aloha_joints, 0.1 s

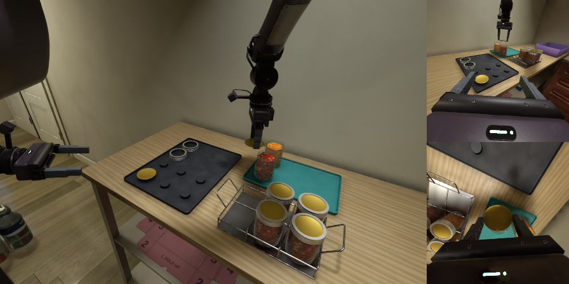R joints 61 101 -93 93 -58 3 9, 276 -587 156, -1 -1 -100, 96 -27 0, 66. L joints 36 48 -110 109 16 18 30, 248 -62 155, 12 -98 -18, -99 -12 0, 100. Torso joints 932. Base. Camera -285 -307 476, 85 -20 -48, -22 -98 3
[0.636, 0.839, -1.917, 1.901, 0.284, 0.313, 0.525, 0.91, 1.062, 1.756, -1.621, 1.628, -1.018, 0.053, 0.156, 0.60, 0.932, 0.000, 0.000, 0.000]

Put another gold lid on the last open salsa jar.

[0.636, 0.839, -1.917, 1.901, 0.284, 0.313, 0.525, 0.91, 1.057, 1.751, -1.625, 1.611, -1.010, 0.059, 0.146, 0.58, 0.932, 0.000, 0.000, 0.000]
